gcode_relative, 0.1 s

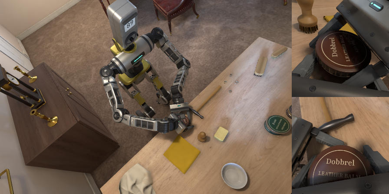R 585 -62 18, 10 69 -72, 99 -13 1, 89. L 577 -91 17, 72 -55 -42, -62 -78 -3, 78. Camera 830 -307 927, -52 17 -84, 63 74 -24

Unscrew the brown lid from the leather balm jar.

T1 G91 G1 X0.0 Y-2.7 Z3.3 A-0.4 B-0.1 C-1.5 S98.6
T2 G91 G1 X0.0 Y-0.1 Z0.0 A0.0 B0.0 C0.0 S60.1
